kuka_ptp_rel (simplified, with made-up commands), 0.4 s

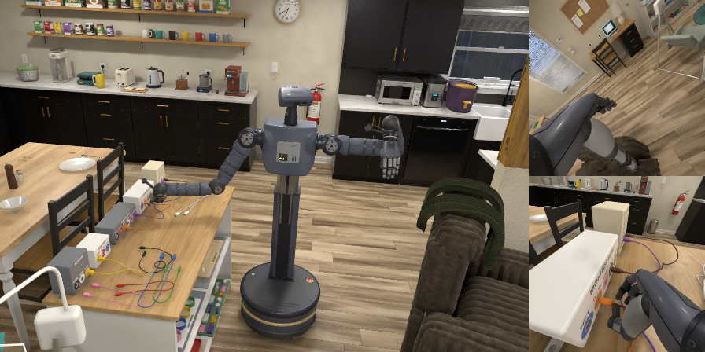R joints 11 27 64 68 -46 -89 126, 148 -781 36, -3 -53 -85, -100 7 0, 4, tips 17 32 107, 18 58 107, 7 44 68, -10 41 61, -22 40 55. L joints 8 89 34 111 91 -95 20, 410 452 472, 0 0 -100, -100 0 0, 96, tips 15 12 123, 21 -106 124, 4 -106 125, -13 -107 122, -28 -104 102. Torso joints 800. Base. Camera 2148 90 1198, -90 -9 -42, -12 99 4

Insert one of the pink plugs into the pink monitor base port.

R: PTP_REL {A1 -1.21, A2 -2.85, A3 -1.05, A4 9.99, A5 0.05, A6 -5.99, A7 -3.86}
R: GRIP(7.9)
R: SET_thumb({thumb_x 1.0, thumb_y 0.6, thumb_z 0.0})
R: SET_middle({middle_x -1.0, middle_y 0.0, middle_z 3.4})
R: SET_ring({ring_x 0.0, ring_y -0.1, ring_z 1.5})
R: SET_little({little_x 0.5, little_y -1.3, little_z 2.6})
L: PTP_REL {A1 0.02, A2 -0.11, A3 0.03, A4 0.04, A5 -0.07, A6 -0.07, A7 -0.01}
